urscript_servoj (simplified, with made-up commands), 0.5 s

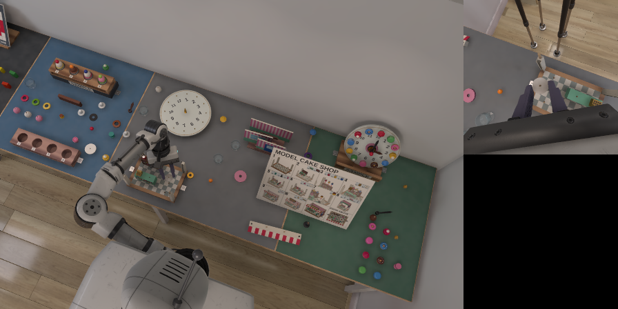R joints -85 109 102 103 -127 -94 -45, 563 232 149, -39 -27 -88, -57 82 -1, 28. Torso joints 644. Base. Camera 186 -117 1643, 34 9 -94, 35 -94 3
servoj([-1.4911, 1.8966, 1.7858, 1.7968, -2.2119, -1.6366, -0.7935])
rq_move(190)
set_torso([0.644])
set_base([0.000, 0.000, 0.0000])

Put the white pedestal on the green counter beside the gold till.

servoj([-1.5830, 1.8432, 1.8692, 1.6257, -2.2275, -1.5753, -0.8728])
rq_move(204)
set_base([0.000, 0.000, 0.0001])
